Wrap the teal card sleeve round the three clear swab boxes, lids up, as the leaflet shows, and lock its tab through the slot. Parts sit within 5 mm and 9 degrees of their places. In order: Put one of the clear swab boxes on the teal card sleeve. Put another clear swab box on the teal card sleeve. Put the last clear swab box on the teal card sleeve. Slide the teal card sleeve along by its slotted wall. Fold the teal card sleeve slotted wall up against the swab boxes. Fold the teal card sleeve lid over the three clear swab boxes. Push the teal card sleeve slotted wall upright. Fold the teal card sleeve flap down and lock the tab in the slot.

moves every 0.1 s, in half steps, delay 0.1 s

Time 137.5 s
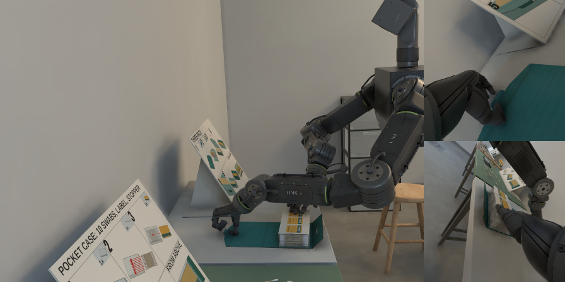C512 R566631584493599491440489421026t547587562i522622580m504630583r485623581l466603571e592588681 L498635565480598506583520447012t515480589i515446591m505464562r492467555l482467550e591589516

Rm501495506
hold
hold
Rm501496504r500500501
Rm501496505
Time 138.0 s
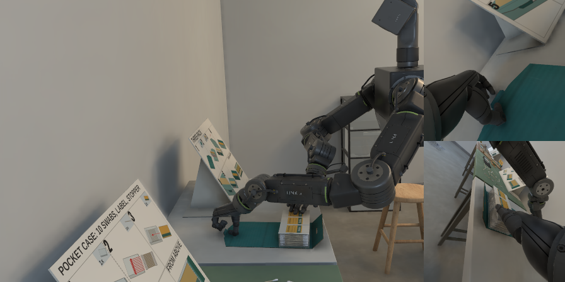C512 R566631584493599491440489421026t547587562i522622580m504630584r485622581l466603571e593588681 L498635565480598506583520447012t515480589i515446591m505464562r492467555l482467550e591589516

hold
hold
Rm500494506
Rm500494507
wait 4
Rm501494506
hold
hold
Rm501494507
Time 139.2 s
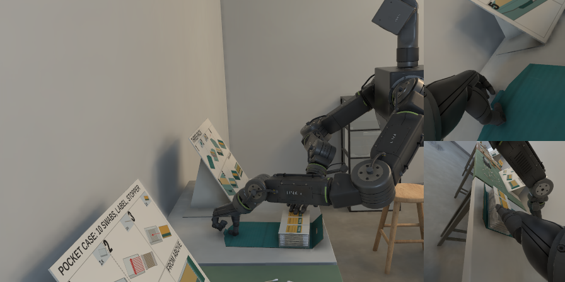C512 R566630584493599491440488421026t547587562i522622580m504629585r485621582l466603571e593588681 L498635565480598506583520447012t515480589i515446591m505464562r492467555l482467550e591589516

hold
hold
hold
Rm501493507
hold
hold
Rm500494506
hold
hold
hold
hold
Rm501493507
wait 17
Rm500493508
hold
